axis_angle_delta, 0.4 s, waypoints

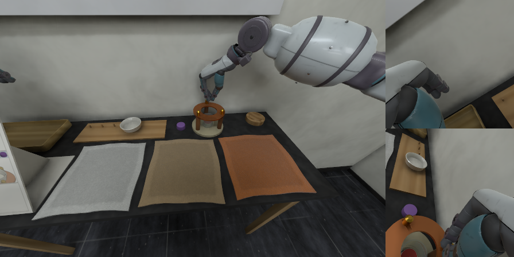R 762 -130 142, 7 -5 -100, 51 86 -1, 0, tips 21 51 153, 30 65 155, 5 63 154. L 659 557 260, 0 0 -100, -100 0 0, 119, tips 21 13 152, 30 -130 154, 6 -130 154. Base. Head -5 42. Camera 262 -7 414, 74 -6 -67, -9 -100 0

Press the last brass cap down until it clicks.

right position: 1.8 1.0 -0.2; rotation: -0.35 -0.93 -0.08 1.2; gripper: 0.0; thumb: 0.1 0.2 -0.1; index: 0.0 -0.2 -0.1; middle: 0.0 0.0 0.0
left position: 0.0 0.0 0.0; rotation: -0.99 -0.07 -0.11 0.1
